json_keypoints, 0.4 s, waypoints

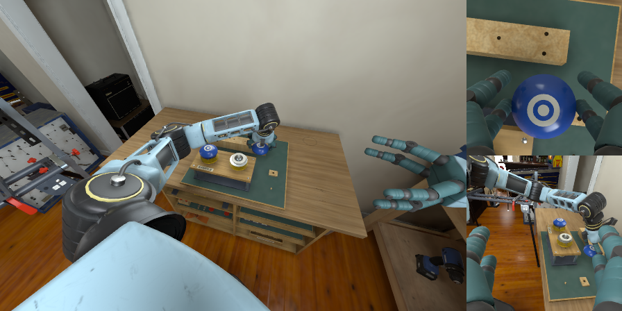R 445 -44 370, -30 94 -16, 94 32 8, 112, tips 19 -66 131, 19 66 131, -19 66 131, -19 -66 131. L 592 298 133, 37 22 -90, 52 -85 1, 69, tips 18 43 131, 19 -43 131, -19 -44 132, -19 44 131. Camera 116 52 610, 52 45 -73, 65 -76 0
{"right": {"points": [481.4, -156.2, 389.8, 382.8, -64.5, 365.2, 507.2, -22.6, 375.1], "thumb": [18.6, -65.8, 131.2], "index": [18.6, 65.7, 131.2], "middle": [-18.6, 65.7, 131.2], "ring": [-18.6, -65.7, 131.2]}, "left": {"points": [547.6, 272.1, 241.3, 614.8, 259.9, 133.0, 568.4, 336.4, 132.5], "thumb": [18.5, 42.9, 131.1], "index": [18.6, -42.7, 131.2], "middle": [-18.6, -44.4, 131.6], "ring": [-18.6, 43.6, 130.9]}}

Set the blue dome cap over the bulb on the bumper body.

{"right": {"points": [481.1, -156.0, 390.0, 382.6, -64.3, 365.2, 507.0, -22.4, 375.3]}, "left": {"points": [460.1, 291.6, 310.4, 523.3, 269.0, 201.2, 489.5, 352.3, 201.4], "thumb": [18.5, 42.3, 131.2], "index": [18.6, -43.0, 131.2], "middle": [-18.6, -40.2, 131.4], "ring": [-18.6, 39.7, 131.9]}}
